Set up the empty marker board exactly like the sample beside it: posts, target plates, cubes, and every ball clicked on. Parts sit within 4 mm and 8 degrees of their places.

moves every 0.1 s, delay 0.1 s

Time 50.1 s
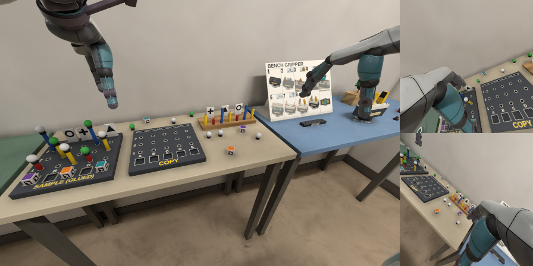C534 R590539348499600500450500587119t521486652i530630654m506630655e669561274 L443534347501600500550499413119t522514652i530370654m506370654e372506250

hold
B500502500
B500506500
B500511500
B500516500
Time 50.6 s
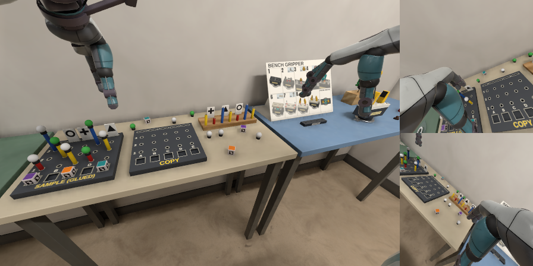C534 R590539348499600500450500587119t521486652i530630654m506630655e668561273 L443534347501600500550499413119t522514652i530370654m506370654e371506249

B500522500
B500526500
B500530500
B500533500
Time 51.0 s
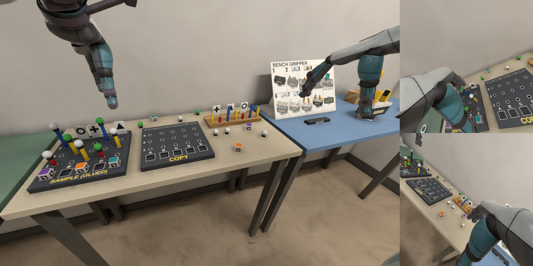C534 R590539348499600500450500587119t521486652i530630654m506630655e670561274 L443534347501600500550499414119t522514652i530370654m506370654e373506250

B500535500
B500535500
B500536500
B500536500
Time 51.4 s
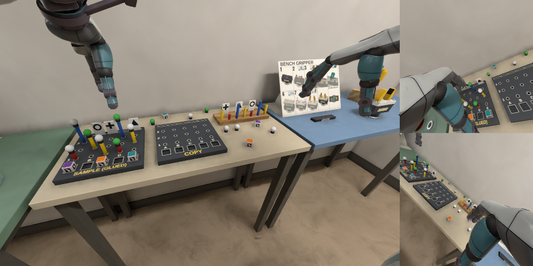C534 R590539348499600500450500587119t521486652i530630654m506630655e669561274 L443534347501600500550499414119t522514652i530370654m506370654e372506250

B500534500
B500531500
B500529500
B500525500
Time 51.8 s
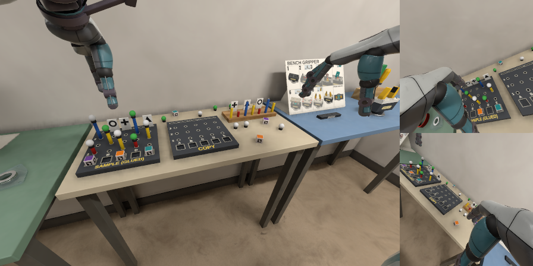C534 R590539348499600500450500587119t521486652i530630654m506630655e669561274 L443534347501600500550499414119t522514652i530370654m506370654e372506250

B500520500
B500515500
B500510500
B500505500
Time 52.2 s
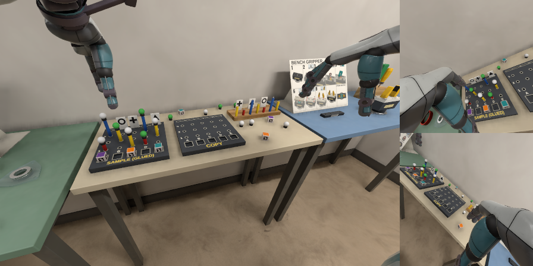C534 R590539348499600500450500587119t521486652i530630654m506630655e669561274 L443534347501600500550499414119t522514652i530370654m506370654e372507250

hold
hold
hold
hold
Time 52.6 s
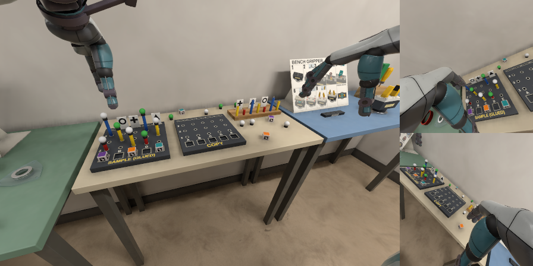C534 R590539348499600500450500587119t521486652i530630654m506630655e669561274 L443534347501600500550499413119t522514652i530370654m506370654e371506249

hold
R500498500 L500498500e501503503
R501494500e497501506 L501493500e501512507
R501487499e494500511 L501486499e502517511
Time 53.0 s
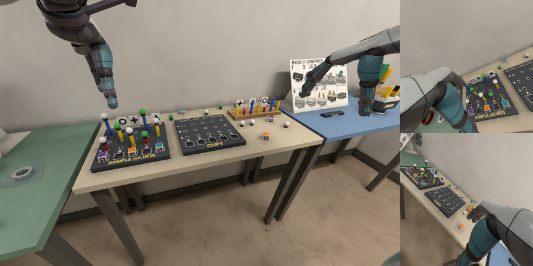C534 R590539349499600500450500587119t521486652i530630654m506630655e668563275 L443534348501600500550500414119t522514652i530370654m506370654e371510251

R500479500e494493512 L501480499e505514512
R499473500e494485512 L500473500e507507512
R500472499500500500500e495483512 L500473499e508503511
R500476500e496484509 L501477500500500501500e507499508
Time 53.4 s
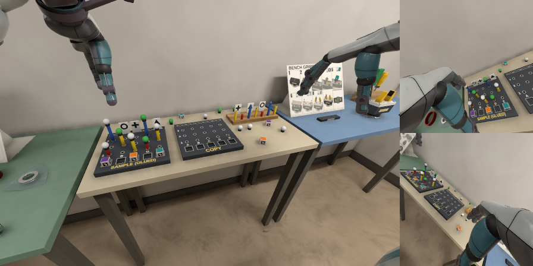C534 R589538350499600500450499587119t521486652i530630654m506630655e664567282 L442532349501600500550500413119t522514652i530370654m506370654e373523258

R500479501e497484507 L500479500e507497507
R500480500e497485506 L500480501e507497506
R500480500e497485505 L500481501e507497506
R500480500e497484505 L500481500e507497506
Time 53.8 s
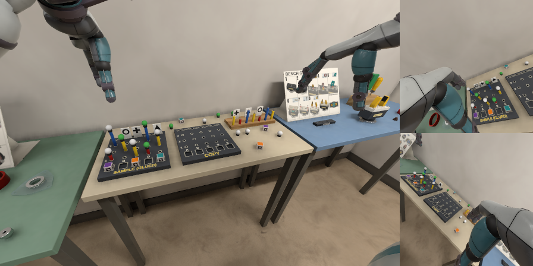C534 R588537352499600500450499586119t521486652i530630654m506630655e662569287 L441532351501600500550500413119t522514652i530370654m506370654e375530263

R500481500e497486505 L500482500e507499506
R500484501e496489505 L501486500e509502507
R499489501e495493504 L500491501e509507507
Re495499504 L499498501499500500500e508513507
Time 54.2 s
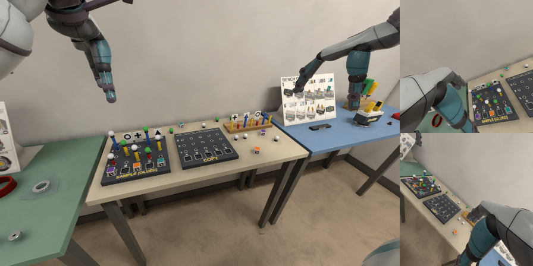C534 R587539354499600500450499587119t521486652i530630654m506630655e659572291 L440534353501600500550500413119t522514652i530370654m506370654e377540267

Le505510505
hold
R501499500
hold
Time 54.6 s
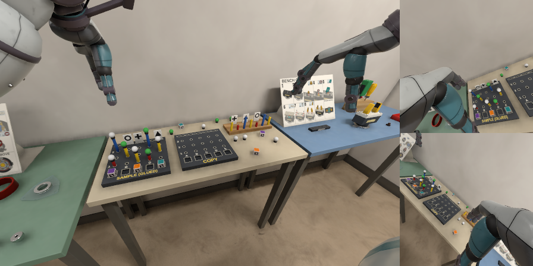C534 R587540354499600500450500586119t521486652i530630654m506630655e658573292 L439535353501600500550499413119t522514652i530370654m506370654e379543269

hold
Ri501500500
Ri502500500m501500500
Ri503500500m502500500
Rm503500500
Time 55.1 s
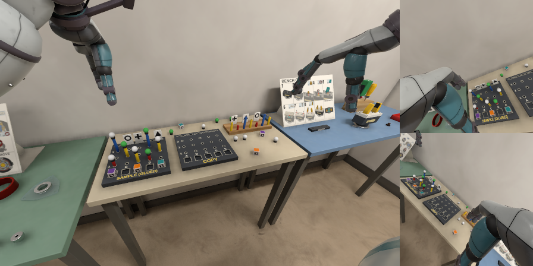C534 R587540354499600500450499587119t521486652i531629654m506630655e658573292 L439535353501600500550499413119t522514652i530370654m506370654e379543269

hold
hold
hold
hold
R498510506500503500500t500502501i501495501m500498500
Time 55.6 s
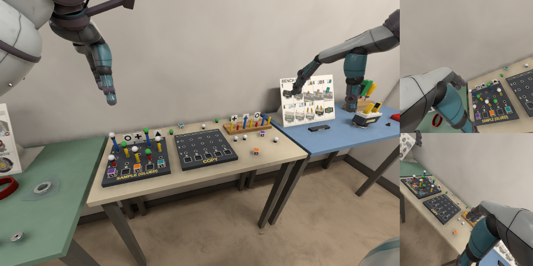C534 R587540354499600500450499587119t521486652i533629654m509630655e658573292 L439535353501600500550499413119t522514652i530370654m506370654e379543269

R495521513500507500500t500505501i501492501m500494500
R493533519500510500500t500508501i500490500m500491500
R492540524500512500500t500510501i500490500m500490500
R491544527500514500500t500511501i500490500m500490500
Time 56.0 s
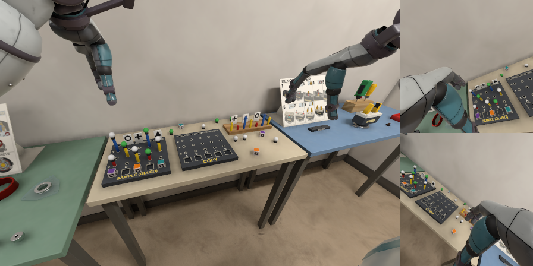C534 R583555363499600499465501594102t521495653i534616655m509619654e658577289 L439535353501600500550499413119t522514652i530370654m506370654e379543269

R491545527501514500500i500490500m500490500
R491545527501514500500i500490500m500489500
R490546527501514500500t500502498i500490500m500489500
R490546527501514500500t500505499i500490500m500489500
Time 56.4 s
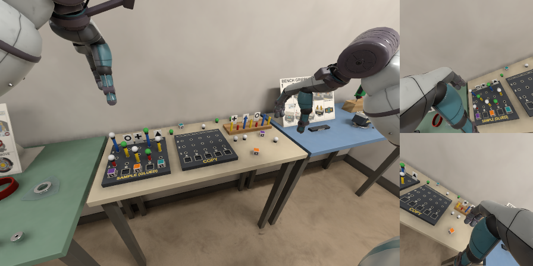C534 R579575375499600499485501599080t522503654i534602655m509605654e659579287 L439535353501600500550499413119t522514652i530370654m506370654e379543269

R491546527501514500500t500509500i500489500m500490500
R491545528501514500500t500510500i500489500m500490500e502488505
R490546528501514500500t500511500i500494500m500489500
R490546527502514500500t500510500i500495500m500495500
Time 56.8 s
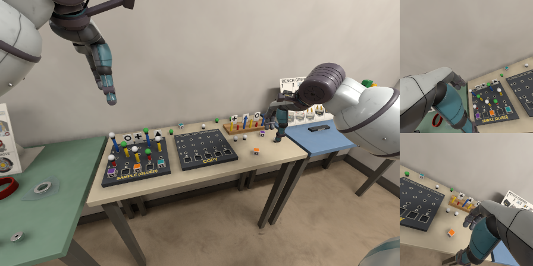C534 R575595387499600498507502600055t522516653i534591655m509592655e659574290 L439535353501600500550500413119t522514652i530370654m506370654e379542269

R491546527502514500500t500510500i500496500m500495500
R491545525501513500500t500511500i500497500m500496500
R492543522501511500500t500503499i500497499
R495536514501507500500t501513498i499492499m500491498e496468517
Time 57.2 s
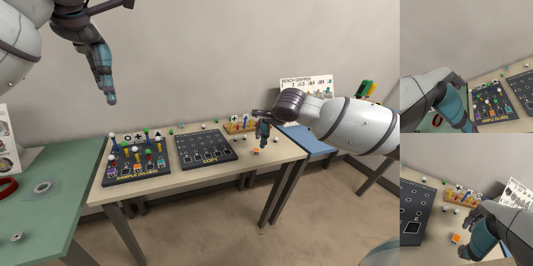C534 R572614397500600499524501597041t522526653i533586654m509587654e658560299 L439535353501600500550499413119t522514652i530370654m506370654e379542269

R499526506501503500500t500501500i500501500m500499500e498481508
R500513501t500503500i500501500m500499500
R500504500t499498501i501504501m500504501
hold
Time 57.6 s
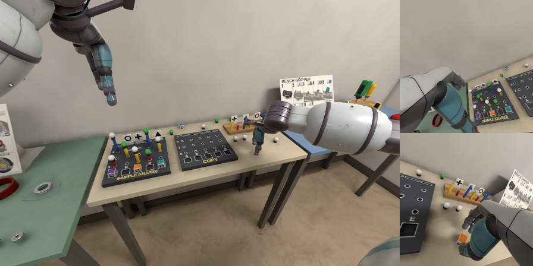C534 R572619398500600500525500597037t522529653i534587655m509586654e657555301 L439535353501600500550499413119t522514652i530370654m506370654e378543269

hold
hold
hold
R500506500
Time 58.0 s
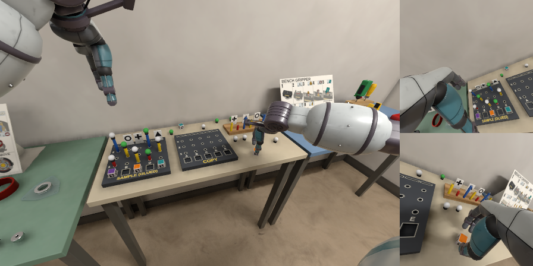C534 R572619398500600500525500597038t521529653i534587655m509587654e657555301 L439535353501600500550499413119t522514652i530370654m506370654e379543269

R500513500t500503500i500497500m500498500
R500514500t500506500i500494500m500495500
R501512500t500506500i500494500
R500507500t500505500i500494500m500495500
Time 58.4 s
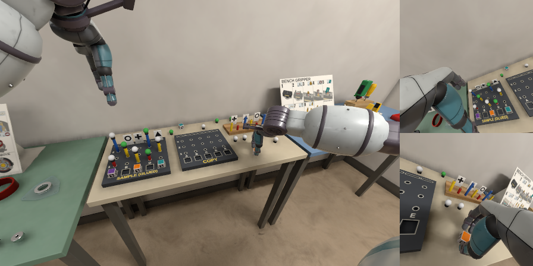C534 R572625398500600500525500597027t522534653i534581655m509583654e657553302 L439535353501600500550499413119t522514652i530370654m506370654e379543269

Rt500504500i500494500m500495500
R500500500t500501500i500493500m500495500
Rt500502499i499498499m500499499
Rt500507498i499497499m500499499
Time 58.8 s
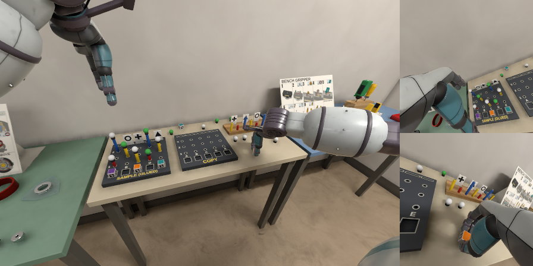C534 R572625398500600500525500597024t521534654i534577655m509579655e657553302 L439535353501600500550499413119t522514652i530370654m506370654e379543269

R500499500t501512497i499497498m500498498
R495491500500499500500t501512497i499495498m500496498
R489483499500498500500i499494498
R480482497499495499500 L500500500
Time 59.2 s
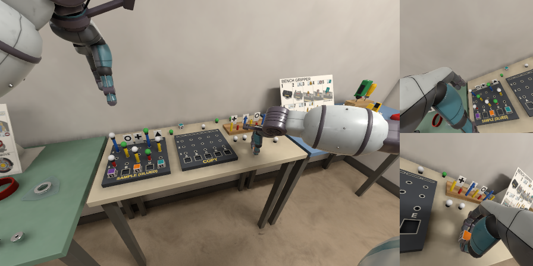C534 R570622398500600500524500597023t521536653i534579655m509580654e656550303 L439535353501600500550499413119t522514652i530370654m506370654e378543269

R472487496498493499500e484441524
R466489496498492499500e478441526
R458492494497490498500e469445530
R451491493497488498500e460444533
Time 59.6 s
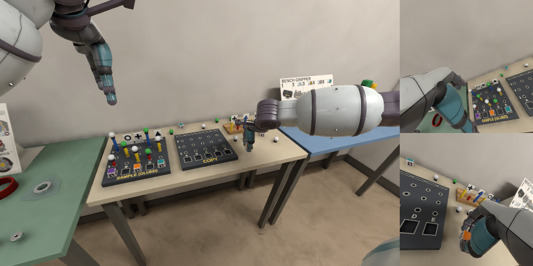C534 R552616395503600497509503600023t521536653i534578655m509580654e646524315 L440535353501600500550499413119t522514652i530370654m506370654e379542269

R448493492497487498500
R446493492497486498500
R446494492497486498500
R448495493497487498500
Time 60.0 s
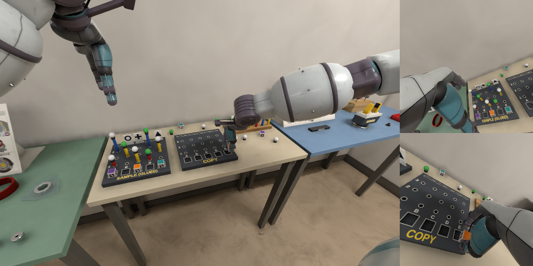C534 R530614392509599494489507599023t521536653i534578655m509580654e626505329 L440535353501600500550499413119t522514652i530370654m506370654e379543269

R450497493498487498500
R453500493498488498500
R467507495498491499500
R482511498499495500500
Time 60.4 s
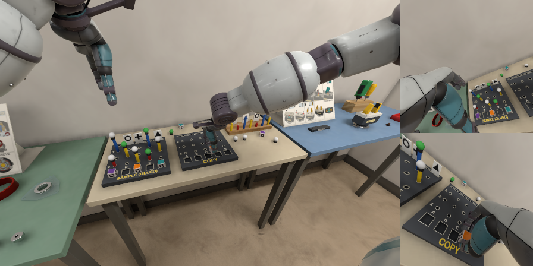C534 R513614389513599492475511596023t521536653i534578655m509580654e608497337 L440535353501600500550499413119t522514652i530370654m506370654e379543269

R494508500
R499502500
hold
hold
